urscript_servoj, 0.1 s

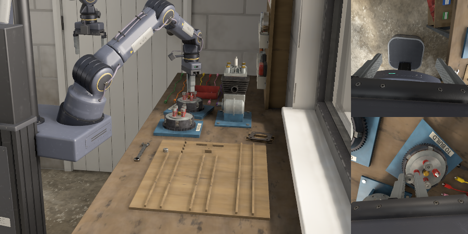R joints 18 46 3 65 -24 66 -137, 574 -390 122, -1 0 -100, 76 65 0, 18. L joints -46 28 -6 93 -13 74 46, 378 -20 291, 0 0 -100, 0 -100 0, 110. Torso joints 531. Base. Camera -1390 -1011 668, 90 31 -31, 33 -94 0
servoj([0.3224, 0.8041, 0.0559, 1.1275, -0.4155, 1.1450, -2.3982]) # right
rq_move(214) # right
servoj([-0.8115, 0.4822, -0.0989, 1.6167, -0.2255, 1.2858, 0.8080]) # left
rq_move(0) # left
set_torso([0.531])
set_base([0.000, 0.000, 0.0000])

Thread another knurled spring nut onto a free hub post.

servoj([0.3223, 0.8640, 0.0753, 1.0345, -0.4222, 1.1758, -2.4694]) # right
rq_move(232) # right
set_base([0.000, 0.000, 0.0003])
